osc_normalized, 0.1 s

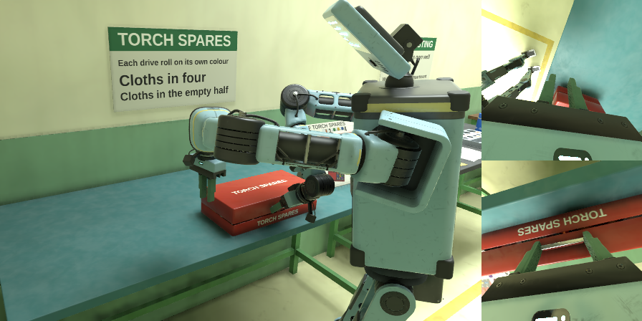R 318 -103 75, 63 -41 -66, 55 84 1, 80. L 484 169 194, 0 1 -100, 92 -40 0, 24. Base. Camera 22 1104 665, 34 -88 -32, -93 -37 4

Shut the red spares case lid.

[-0.001, 0.000, -0.006, 0.000, 0.000, 0.000, -0.34, 0.000, 0.000, 0.000, 0.000, 0.000, 0.000, 0.56, 0.000, 0.000, 0.000]
